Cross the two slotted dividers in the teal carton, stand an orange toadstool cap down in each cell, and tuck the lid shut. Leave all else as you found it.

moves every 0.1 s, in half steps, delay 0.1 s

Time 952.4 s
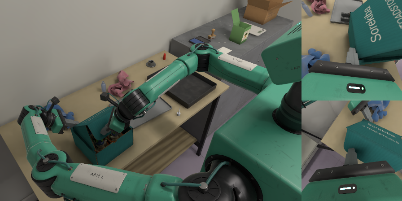C542 R460674390441581504508500600000e559622453 L426700424566564539550500414000e442640328

R501512501
R501514501
R501516501
R501516501
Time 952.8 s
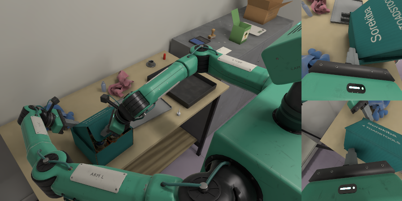C542 R460677390441581504508500600000e559624452 L426700424566564539550500414000e442640328

R501518501
R500518503
R500518503e497504497
R501514501
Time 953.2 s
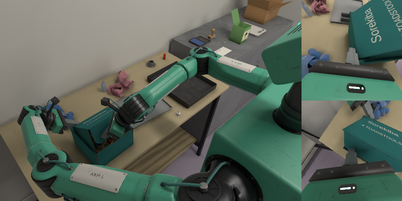C542 R460681391441581504508500600000e559625452 L426700424566564539550500414000e442640328

R501508501
hold
hold
hold
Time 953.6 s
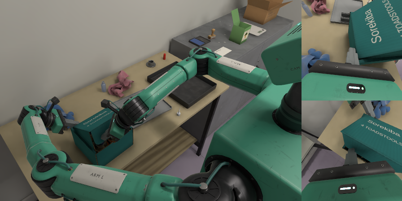C542 R460682391441581504508500600000e559626452 L426700424566564539550500414000e442640328

R503502500
R503508500
R504514499
R506516497
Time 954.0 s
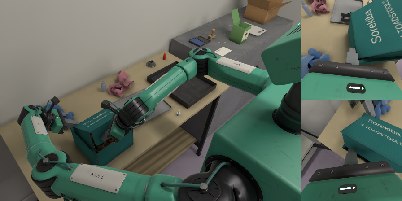C542 R460684390441581504508500600000e559627452 L426700424566564539550500414000e442640328

R506518497
R506520497
R506520497
R506518497
